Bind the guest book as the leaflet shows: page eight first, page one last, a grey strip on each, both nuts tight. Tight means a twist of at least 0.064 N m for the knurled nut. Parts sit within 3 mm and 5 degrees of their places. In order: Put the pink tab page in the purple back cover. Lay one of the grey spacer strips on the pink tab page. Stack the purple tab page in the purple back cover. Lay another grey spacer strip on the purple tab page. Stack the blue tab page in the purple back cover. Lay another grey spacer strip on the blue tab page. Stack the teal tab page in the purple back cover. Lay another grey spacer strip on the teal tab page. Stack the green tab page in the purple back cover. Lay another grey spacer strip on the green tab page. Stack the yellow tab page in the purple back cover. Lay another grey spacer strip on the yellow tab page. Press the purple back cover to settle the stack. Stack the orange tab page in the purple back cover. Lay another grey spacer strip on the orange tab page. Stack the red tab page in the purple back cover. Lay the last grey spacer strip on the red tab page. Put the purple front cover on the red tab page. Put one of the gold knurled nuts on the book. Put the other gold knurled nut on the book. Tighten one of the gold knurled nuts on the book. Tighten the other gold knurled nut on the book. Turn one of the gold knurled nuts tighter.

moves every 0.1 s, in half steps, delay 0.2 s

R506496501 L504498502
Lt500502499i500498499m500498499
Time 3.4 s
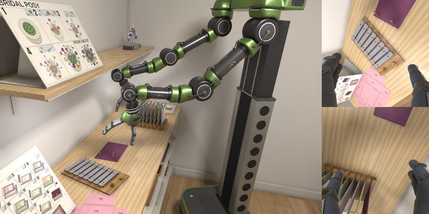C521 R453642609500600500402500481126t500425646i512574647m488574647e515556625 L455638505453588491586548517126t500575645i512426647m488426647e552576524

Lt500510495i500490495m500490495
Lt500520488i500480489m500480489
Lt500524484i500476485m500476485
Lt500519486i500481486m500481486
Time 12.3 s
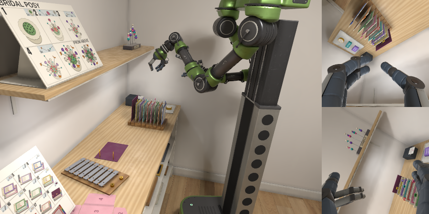C521 R537573647425507566539585536126t500420642i512579644m488579644e668562614 L493578630475587542412499452020t500520646i512482646m488482646e562578556

B528562456
B525558459
B522553463
B519546468
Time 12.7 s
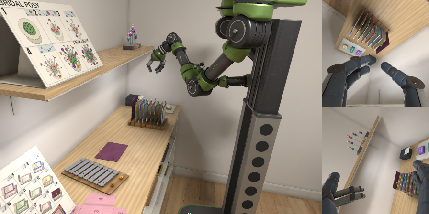C521 R537574629434507575544585531126t500420642i512579644m488579644e663562580 L491578618481587545407499464020t500520646i512482646m488482646e551578536

B516538474
B512528480
B507518487
hold
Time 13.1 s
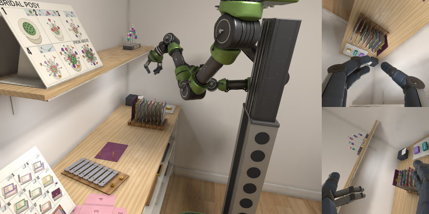C521 R535574616442507581546585526126t500420642i512579644m488579644e657562556 L489578610486587547404499473020t500520646i512482646m488482646e541578523

hold
hold
hold
hold
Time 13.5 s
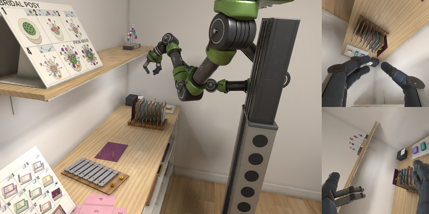C521 R535574613444507582547585525126t500420642i512579644m488579644e655562550 L489578608487587547403499475020t500520646i512482646m488482646e538578520

hold
hold
hold
hold
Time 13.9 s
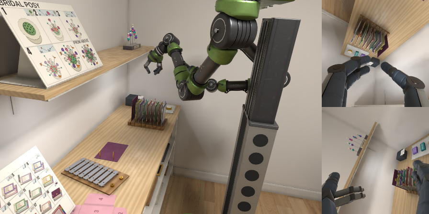C521 R535574614443507582547585525126t500420642i512579644m488579644e655562550 L489578609486587547403499475020t500520646i512482646m488482646e538578520

hold
hold
hold
hold
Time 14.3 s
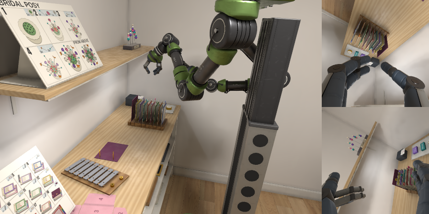C521 R535574614443507582547585525126t500420642i512579644m488579644e655562550 L489578609487587547403499475020t500520646i512482646m488482646e538578520

R500500496 L500502496
R500508496e500510500 L502508496e500510500
R502520496e500522500 L501520498e500520500
R501532498e500536500 L501532498e499534502
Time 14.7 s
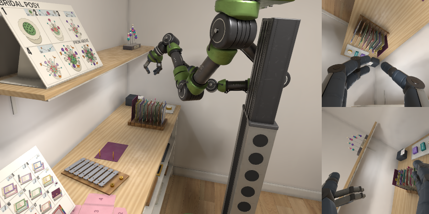C521 R535574614443507582547585525126t500420642i512579644m488579644e655562550 L489578609487587547403499475020t500520646i512482646m488482646e538578520

R501544498e500546500 L501544498e500544500
R501554498e498552499 L501554498e501552498
R500562496e497556501 L500562496e502556496
R500562496e497556501 L500562496e502556496
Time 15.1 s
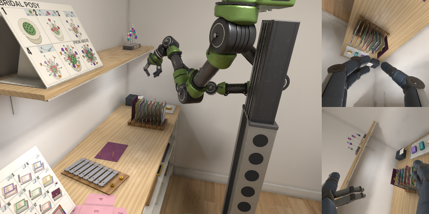C521 R535579614444507582547585525126t500420642i512579644m488579644e655567550 L489583609487587547403499475020t500520646i512482646m488482646e538582520

R502558496e498554499 L502558496e501556498
R502554496e500554500 L501554498e500554500
R501552498e500554500 L501552498e500554500
R501550498e500554500 L501550498e499552502
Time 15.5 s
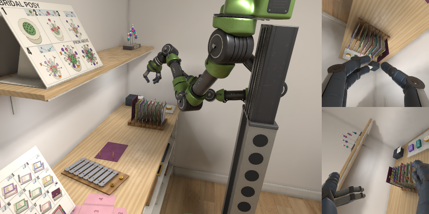C521 R535589614443507582547585525126t500420642i512579644m488579644e655576550 L489593609487587547403499475020t500520646i512482646m488482646e539592519

R501550498e500554500 L502550496e500552500
R502548496e501552498 L502550496e499552502
R500552496e500554500 L502552496e500554500
R500552496e500554500 L501554498e500554500
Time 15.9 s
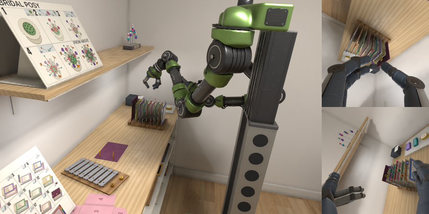C521 R535598614444507582547585525126t500420642i512579644m488579644e655586550 L489602609487587547403499475020t500520646i512482646m488482646e539601519

R499554497e498554499 L501554498e500554500
R501550498e499552497 L501550498e500552500
R501550498e499552497 L501548498e500552500
R502548496e500552500 L499548497e499552502
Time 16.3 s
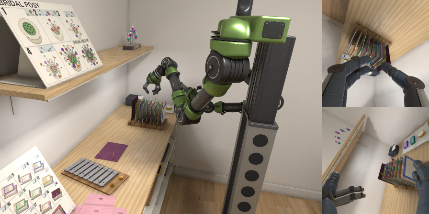C521 R535607614443507582547585525126t500420642i512579644m488579644e655595550 L489612609487587547403499475020t500520646i512482646m488482646e539610519

R502552496e500554500 L499550497e499554502
R502554496e500556500 L500554496e500556500
R501556498e500556500 L502556496e500556500
R501554498e500556500 L502554496e500554500
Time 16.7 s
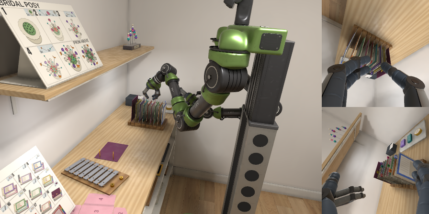C521 R535616614443507582547585525126t500420642i512579644m488579644e655604550 L489620609487587547403499475020t500520646i512482646m488482646e539619519

R499548497e500554500 L501548498e499552502
R499540497e501550498 L501540498e497548505
R499530497e501540498 L501530498e497538505
R502518496e501524498 Le498524504
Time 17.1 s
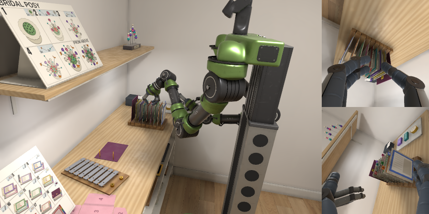C521 R535626614444507582547585525126t500420642i512579644m488579644e655613550 L489630609487587547403499475020t500520646i512482646m488482646e539628519

L501506498
hold
hold
R501500498
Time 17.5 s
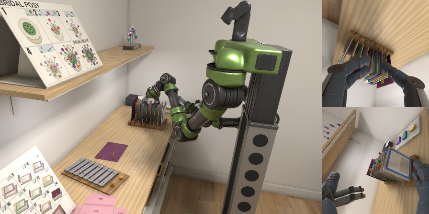C521 R535629614443507582547585525126t500420642i512579644m488579644e655618550 L489633609487587547403499475020t500520646i512482646m488482646e538634520

hold
hold
R496488500505504503500 L497504501507504499500
R490472502514508507500 L496510504514510498500
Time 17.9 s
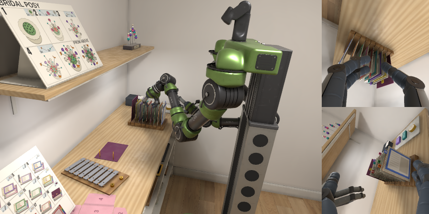C521 R535630614443507582547585525126t500420642i512579644m488579644e655618550 L489634609487587547403499475020t500520646i512482646m488482646e538633520

R483452503523516512500 L490518511523518498500
R479440503529522514500 L490524515530524497500
R478442500526524515500 L489528517535526497500
R481450497521520512500 L489530517539528497500
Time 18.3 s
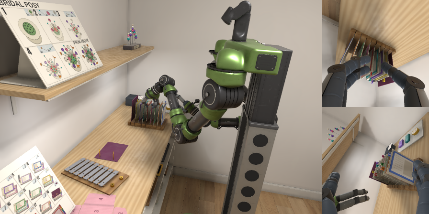C521 R534626615447500585545584529126t500420642i512579644m488579644e654621557 L489635610490584553402501479020t500520646i512482646m488482646e538636517

R489466495513514509500 L490530515539526497500
L490530515539526497500
L491530513539526497500
R502498496 L491530513539526497500
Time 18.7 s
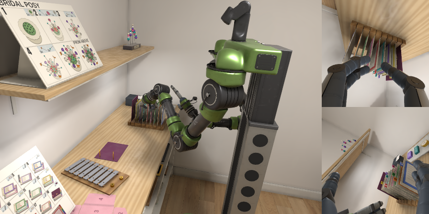C521 R531616615458485589543584534126t500420642i512579644m488579644e648630568 L487640614501571570400505496020t500520646i512482646m488482646e537641508

L493530514541526498500
L493530514541524498500
L495532515541522498500
L497532514542520496500
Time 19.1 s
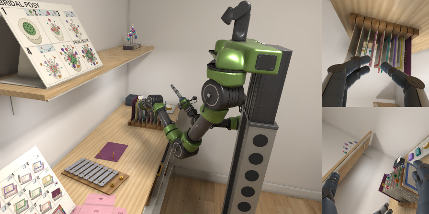C521 R531616615459484590543583535126t500420642i512579644m488579644e647631569 L486645617514554583401506512020t500520646i512482646m488482646e537645500

L501530516542518496500
L504528515541514498500
L505524516537510498500
L508518515533506496500
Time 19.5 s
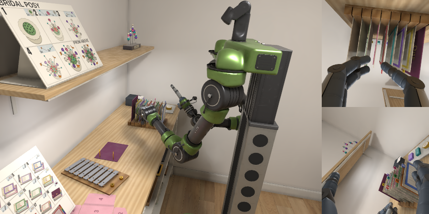C521 R531616615459484590543584535126t500420642i512579644m488579644e647631569 L485650620526533591404503526020t500520645i512482646m488482646e536647495

L509512513526502497500
L509508509520500496500
L508506506
hold
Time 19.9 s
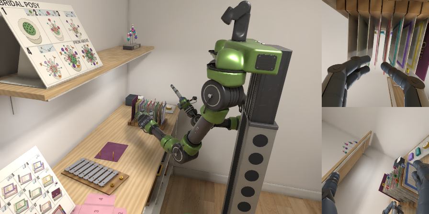C521 R531616615459484590543584535126t500420642i512579644m488579644e647631569 L486653623530514594405499531020t500520646i512482646m488482646e536647495

hold
hold
hold
hold
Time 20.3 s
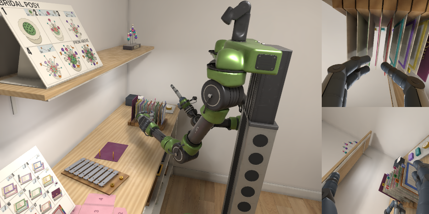C521 R531616615459484590543584535126t500420642i512579644m488579644e647631569 L487654624530509595405498531020t500520645i512482646m488482646e536647495

hold
R502496496
hold
hold
R502498496
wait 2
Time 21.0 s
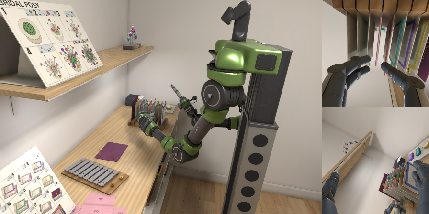C521 R531615615459484590543584535126t500420642i512579644m488579644e647631570 L487654624530509595405498531020t500520646i512482646m488482646e536647495

L507492517502498501500t500495500i500504500m500504500
L512488535
L514486547502496501500t500495500i500504500m500504500
L513488546t500497499
